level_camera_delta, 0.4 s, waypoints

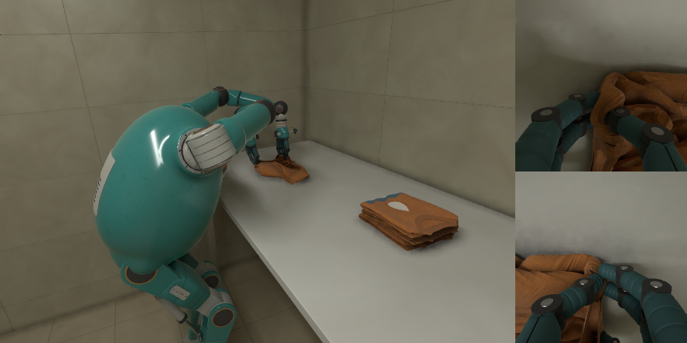R -31 448 1373, 22 97 13, -40 -3 92, 0, tips 0 -5 146, 12 5 147, -12 8 148. L 110 450 1427, 5 99 -12, 39 -13 -91, 0, tips 0 7 146, 12 -6 147, -12 -5 147. Base. Camera 490, -2 34 94, 100 5 0

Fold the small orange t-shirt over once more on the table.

R492498496498500499500t500509496i500495498m500492497 L500500499501500499500t500472483i500522489m500521488 B500500500
